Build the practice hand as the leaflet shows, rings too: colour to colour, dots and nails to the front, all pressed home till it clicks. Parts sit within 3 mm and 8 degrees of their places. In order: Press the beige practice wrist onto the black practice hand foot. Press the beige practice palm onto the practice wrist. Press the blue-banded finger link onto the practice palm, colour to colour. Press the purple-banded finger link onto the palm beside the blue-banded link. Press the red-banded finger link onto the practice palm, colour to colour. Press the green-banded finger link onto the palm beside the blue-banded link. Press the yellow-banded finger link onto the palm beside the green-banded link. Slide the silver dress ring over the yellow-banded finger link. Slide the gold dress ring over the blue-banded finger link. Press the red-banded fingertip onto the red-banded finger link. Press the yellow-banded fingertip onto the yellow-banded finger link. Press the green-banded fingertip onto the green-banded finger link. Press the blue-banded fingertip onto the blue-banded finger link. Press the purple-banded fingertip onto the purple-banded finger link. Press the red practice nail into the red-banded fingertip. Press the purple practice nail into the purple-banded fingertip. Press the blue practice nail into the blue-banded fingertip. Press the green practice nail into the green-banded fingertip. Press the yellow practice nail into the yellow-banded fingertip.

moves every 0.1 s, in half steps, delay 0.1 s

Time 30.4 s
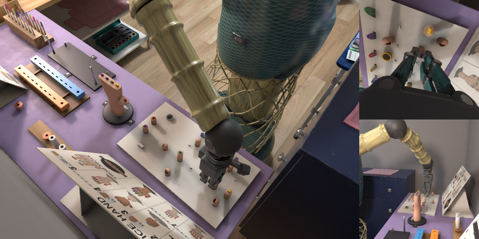C555 R530689332500600500434500425017e472572420

R495456507
R484446513
R468440527e468470545
R452436542e455468561
R437438552e450464572
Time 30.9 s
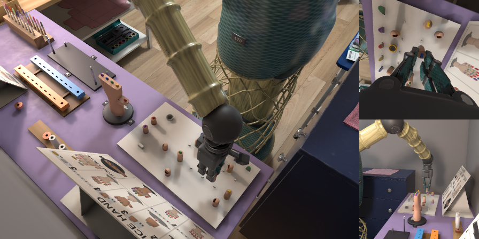C555 R526677335500600500434500425017e469565427

R434442556502498500500e451466576
R430448559e449470578
R428452561e450476582
R426456562e452480584
R425458564e454482586
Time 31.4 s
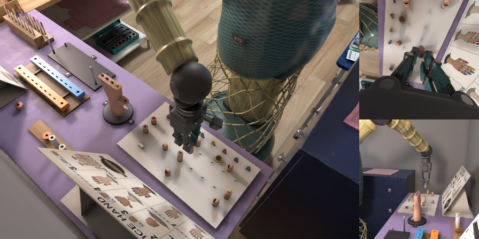C555 R508662350500600500435500424017e455557448

R425460564e454486586
R425464564e456490587
R423466564502498500500e461494589
R423466564e463498590
R423468566e465502590
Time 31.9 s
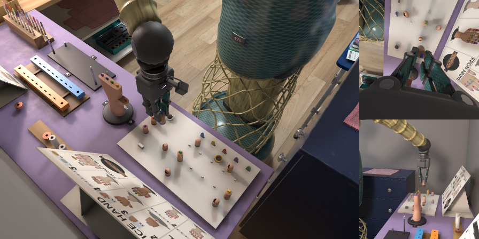C555 R487651367501600500435500424017e443554472

R421470564e467504590
R421474564e469508588
R421476566e471510589
R419478569e475514589
R421484566e477518586
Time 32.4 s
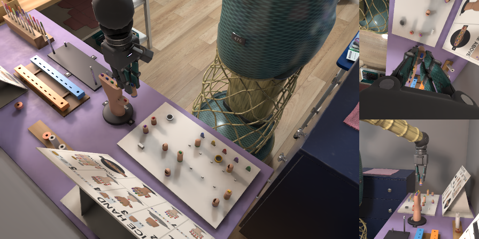C555 R466643385501600500436500424017e434555497

R426490562502498502500e479520578
R434498556e482522567
R446508544
R460516532
R478520517
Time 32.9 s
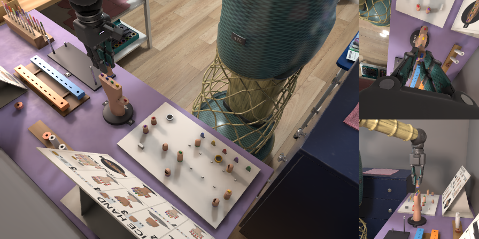C555 R448642401501600500436501423017e428561517

R493518505
R500512500
hold
R500500500
hold
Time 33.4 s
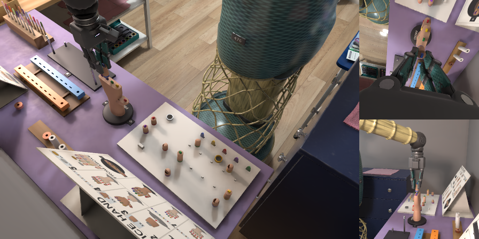C555 R445645403500600501436501423017e428563519

hold
R502504498500498500500
R502506498
R502508500
R500510500
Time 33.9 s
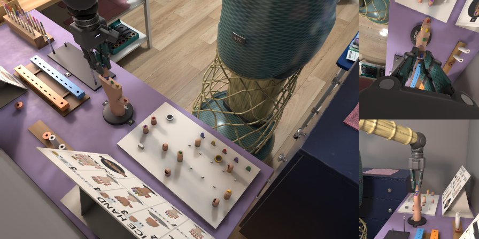C555 R445646403500600501437501423017e427563519

R500510500
R502510500
hold
hold
hold
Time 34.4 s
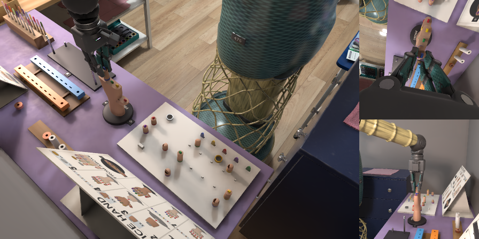C555 R445649403500600501437501423017e427564519

hold
R500508500
R500516500
R500518500
R500520500e493512497
R500522500
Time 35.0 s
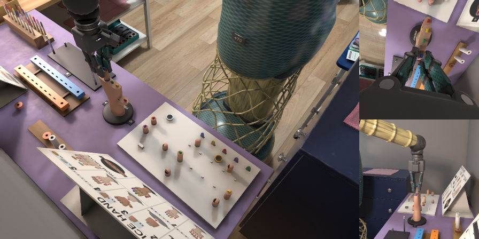C555 R445649403500600500437500422017e427564519

R500520500
R500514500
R500506500
R500502500
R500498500
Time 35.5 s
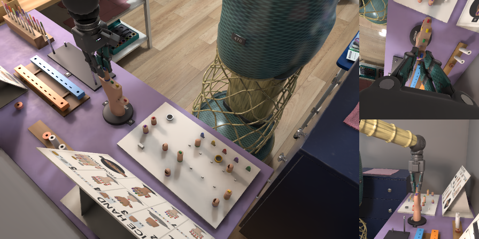C555 R445649403500600500437500422017e426565519

hold
hold
R500498500500500500513
hold
hold
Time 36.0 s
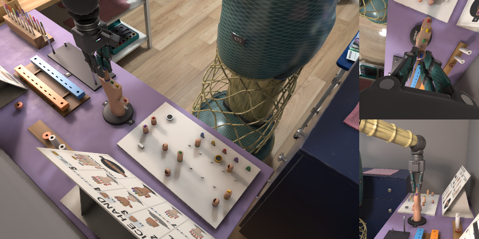C555 R445649403500600500437500422023e427564519

hold
R502492500
R502480500
R502464500
R504448497500502500500e509484507
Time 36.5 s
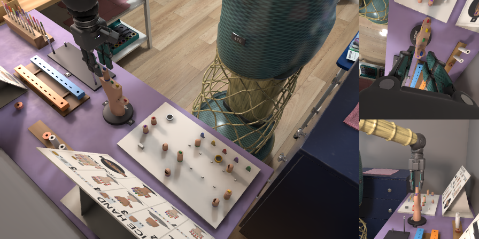C555 R445646403500600500437501423030e427564519

R509444491500512500500e512480500
R516454485500524500500
R525472476500536500500
R535486466500550500500
R544504457500562500500e530458447
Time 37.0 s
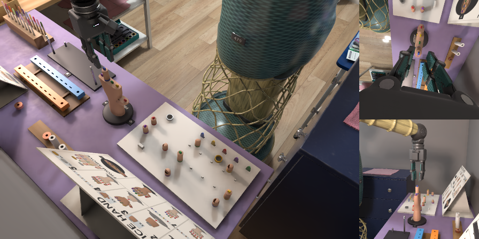C555 R449635399501600500422500438030e431557518

R549520452500572500500e533460436
R551536450500576500500e538460428
R551548450500578500500e543464423
R551560452500576500500e542470419
R548570454500572500500e542476415
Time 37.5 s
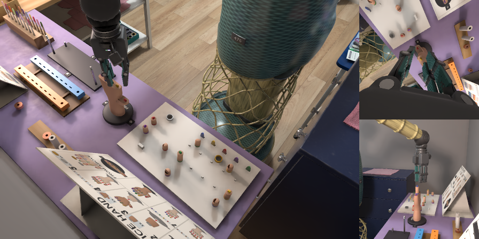C555 R462644386500600501400500502030e441546500

R544580457498566500500e540484415
R539588462498558500500e536494416
R532590469498546500500e529502421
R523590478498536500500e520510428
R516584485498524500500
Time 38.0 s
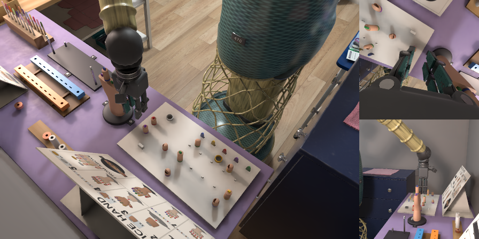C555 R473666376500600501415499553030e452543476

R511572492500514498500
R505554495
R502538500498502500500
R502520500
hold
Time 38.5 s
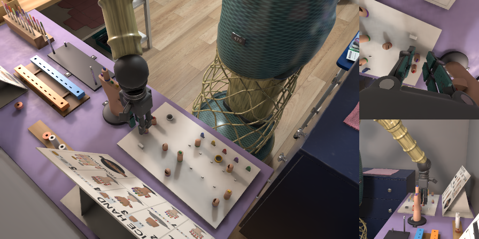C555 R474682374500600500421500561030e454547464

R500502500500500500500
hold
hold
R500506502500508500500
R500516502500514500500e503504491
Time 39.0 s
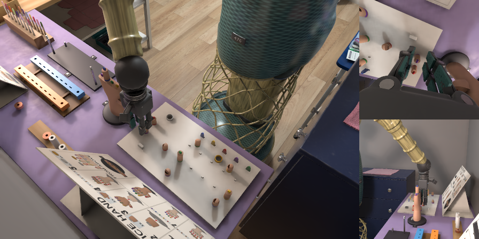C555 R475683374500600500421500562030e454547464

R500530500500512500500e500512484
R500540500
R500536500500502500500
R500524500
R500512500
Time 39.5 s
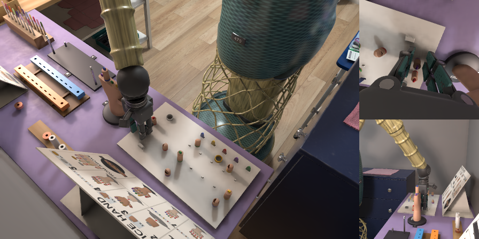C555 R474691374500600500426500567030e454549459

hold
hold
hold
R500498500500500500470
hold
hold
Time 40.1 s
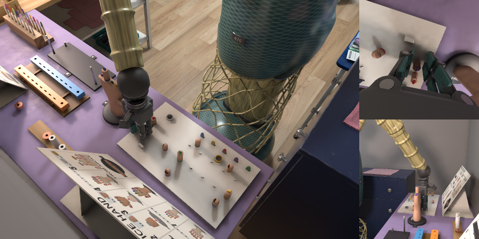C555 R474692374500600500426500567025e455550458

hold
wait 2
R502492500
R502478500
R500456502e500484526
R498432502500502500500e500474540
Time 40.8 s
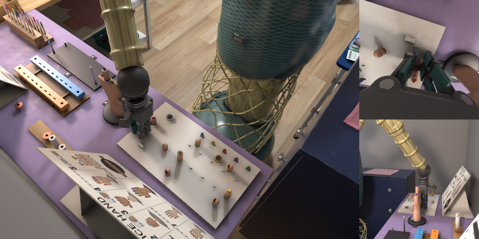C555 R474690374500600500426500567017e455549459

R493410507500508500500e504464554
R488398512500516500500e509458561
R481394519502524500500e514456567
R473394524502532500500e519454570
R465400534502542500500e523454571
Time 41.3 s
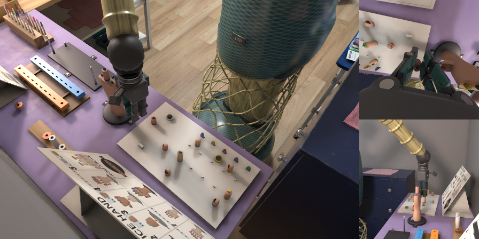C555 R472666377500600500434500575017e457539474

R456406541500552500500e527454573
R449416548500560500500e531456572
R442424555502568500500e536458567
R434436558502576500500e542460563
R431452563502582500500e542464552
